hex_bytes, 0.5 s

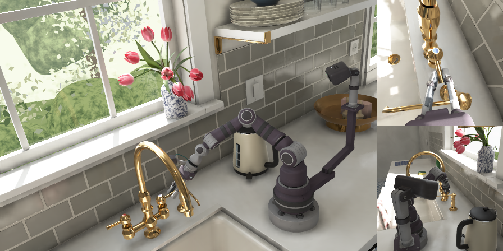R -150 746 1057, -64 75 -15, -53 -29 80, 12. Camera 867, -5 42 91, 99 13 0

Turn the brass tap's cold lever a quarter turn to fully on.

83973D7E06C47C1C0CE9E
